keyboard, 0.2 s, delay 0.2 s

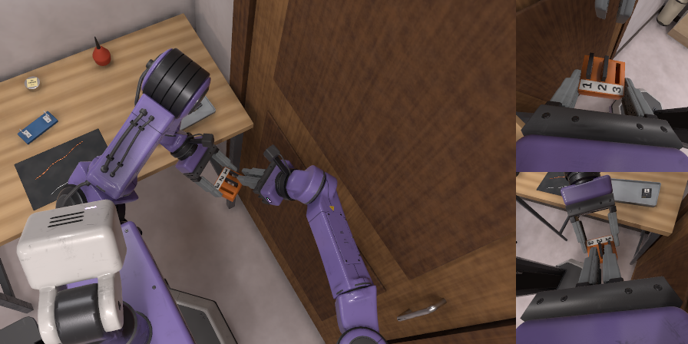R 58 1021 423, -65 67 37, 50 1 87, 11. L 5 1097 444, 70 61 -36, -46 0 -89, 68. Camera 2002, 8 92 39, 100 -8 0

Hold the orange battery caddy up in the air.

R> a3 f5 w2 L> x10
